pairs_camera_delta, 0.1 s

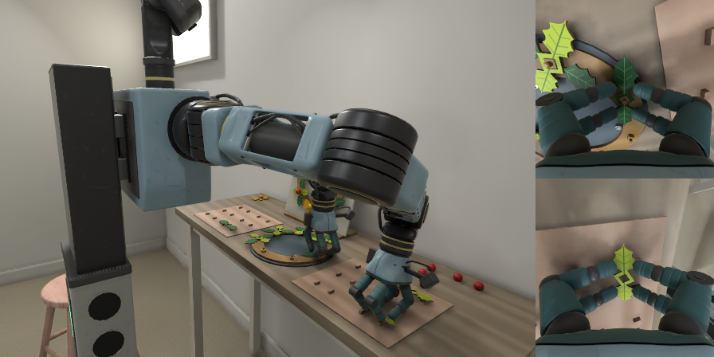R 211 270 638, -23 97 6, -83 -17 -54, 17, tips 19 -16 109, 19 17 109, -19 18 109, -19 -17 109. L 141 209 889, -2 97 22, 24 22 -94, 18, tips 19 17 108, 19 -17 110, -19 -17 109, -19 17 109. Base. Camera 397, 1 -98 -22

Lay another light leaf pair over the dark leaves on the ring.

R: position x=+0 y=+2 z=+1 rotation rx=-0.1 ry=+0.0 rz=-0.1 grip=-8 thumb thumb_x=+0 thumb_y=+3 thumb_z=+0 index index_x=+0 index_y=-3 index_z=+0 middle middle_x=+0 middle_y=-3 middle_z=-1 ring ring_x=+0 ring_y=+3 ring_z=+0 | L: position x=-2 y=-14 z=+0 rotation rx=+0.0 ry=-1.0 rz=-0.1 grip=+9 thumb thumb_x=+0 thumb_y=+4 thumb_z=+0 index index_x=+0 index_y=-4 index_z=+0 middle middle_x=+0 middle_y=-4 middle_z=+0 ring ring_x=+0 ring_y=+5 ring_z=+0 | base forward=+0 left=+0 turn_left=+0.0
